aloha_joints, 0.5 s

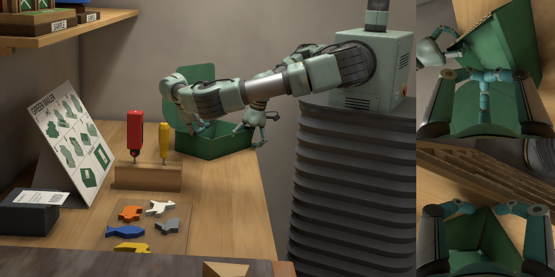R joints 80 36 -105 113 -146 90 129, 467 -166 871, 20 -5 -98, -31 95 -12, 41, tips 0 -28 132, 22 13 131, -26 16 133. L joints 69 23 -74 68 -92 80 89, 564 3 953, -13 -70 -70, 14 69 -71, 0, tips 0 4 131, 7 -6 133, -7 -7 133. Torso joints 426. Base. Camera -312 1636 1438, 45 -85 -27, -88 -48 5
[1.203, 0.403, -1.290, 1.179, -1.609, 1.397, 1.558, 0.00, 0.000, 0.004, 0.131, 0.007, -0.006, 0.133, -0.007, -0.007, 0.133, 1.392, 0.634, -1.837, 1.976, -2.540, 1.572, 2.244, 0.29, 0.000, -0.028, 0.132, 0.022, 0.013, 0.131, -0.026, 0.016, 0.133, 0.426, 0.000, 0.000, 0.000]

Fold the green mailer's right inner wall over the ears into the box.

[1.174, 0.394, -1.281, 1.140, -1.588, 1.395, 1.505, 0.00, 0.000, 0.007, 0.131, 0.004, -0.004, 0.131, -0.004, -0.004, 0.131, 1.278, 0.802, -1.710, 2.018, -2.473, 1.298, 2.194, 0.10, 0.000, -0.021, 0.130, 0.015, 0.009, 0.129, -0.015, 0.009, 0.128, 0.426, 0.000, 0.000, 0.000]
